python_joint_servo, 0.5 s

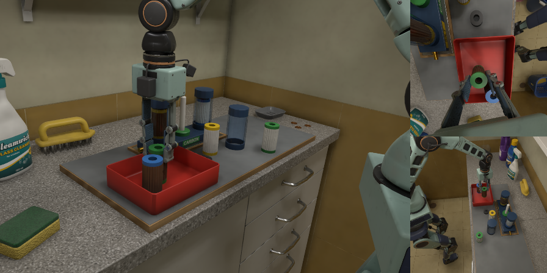R joints 30 35 29 102 -22 49 -68, 519 -68 970, -1 0 -100, -98 22 1, 41. Torso joints 403. Base. Camera 244 553 1268, 25 -90 -36, -95 -29 7
arm.servo_j([0.516, 0.606, 0.501, 1.777, -0.376, 0.863, -1.192])
arm.gripper.move(0.041)
torso.move(0.403)
base.move(0.000, 0.000, 0.000)

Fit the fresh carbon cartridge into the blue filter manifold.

arm.servo_j([0.515, 0.608, 0.500, 1.776, -0.376, 0.861, -1.192])
arm.gripper.move(0.058)
